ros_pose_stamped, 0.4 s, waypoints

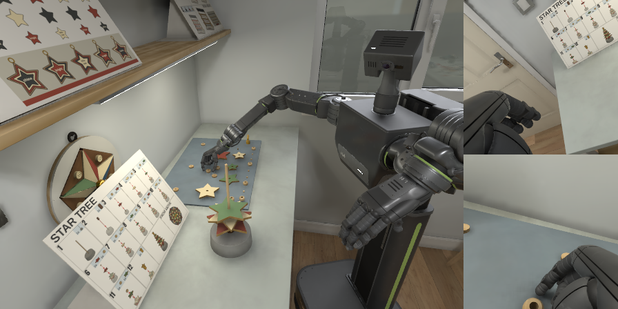R 613 -334 23, 22 45 -87, 89 -46 -1, 20, tips 13 16 104, 13 62 105, 5 36 62, -8 34 56, -18 33 50. L 363 437 346, 0 0 -100, -100 0 0, 81, tips 13 10 103, 18 -89 104, 3 -90 105, -11 -90 102, -24 -88 86. Base. Camera 635 746 704, -11 -86 -49, -99 15 -5
right_pose: {position: {x: 0.6134, y: -0.3336, z: 0.0228}, orientation: {x: -0.825, y: -0.502, z: -0.219, w: 0.137}}
right_gripper: {position: 0.0200}
right_thumb: {thumb_x: 0.0126, thumb_y: 0.0165, thumb_z: 0.1043}
right_index: {index_x: 0.0131, index_y: 0.0618, index_z: 0.1054}
right_middle: {middle_x: 0.0054, middle_y: 0.0363, middle_z: 0.0623}
right_ring: {ring_x: -0.0084, ring_y: 0.0339, ring_z: 0.0560}
right_little: {little_x: -0.0183, little_y: 0.0332, little_z: 0.0504}
left_pose: {position: {x: 0.3628, y: 0.4372, z: 0.3456}, orientation: {x: 0.707, y: -0.707, z: 0.000, w: 0.001}}
left_gripper: {position: 0.0806}
left_thumb: {thumb_x: 0.0126, thumb_y: 0.0104, thumb_z: 0.1033}
left_index: {index_x: 0.0177, index_y: -0.0891, index_z: 0.1042}
left_middle: {middle_x: 0.0033, middle_y: -0.0896, middle_z: 0.1052}
left_ring: {ring_x: -0.0106, ring_y: -0.0901, ring_z: 0.1021}
left_little: {little_x: -0.0237, little_y: -0.0879, little_z: 0.0857}
base: {forward: 0.0000, left: 0.0000, turn_left: 0.000}

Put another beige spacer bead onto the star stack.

right_pose: {position: {x: 0.6135, y: -0.3338, z: 0.0211}, orientation: {x: -0.826, y: -0.502, z: -0.220, w: 0.135}}
right_gripper: {position: 0.0182}
right_thumb: {thumb_x: 0.0127, thumb_y: 0.0189, thumb_z: 0.1043}
right_index: {index_x: 0.0131, index_y: 0.0594, index_z: 0.1054}
right_middle: {middle_x: 0.0046, middle_y: 0.0363, middle_z: 0.0624}
right_ring: {ring_x: -0.0084, ring_y: 0.0339, ring_z: 0.0562}
right_little: {little_x: -0.0182, little_y: 0.0332, little_z: 0.0505}
left_pose: {position: {x: 0.3626, y: 0.4371, z: 0.3457}, orientation: {x: 0.707, y: -0.707, z: 0.000, w: 0.001}}
base: {forward: -0.0002, left: 0.0000, turn_left: 0.000}
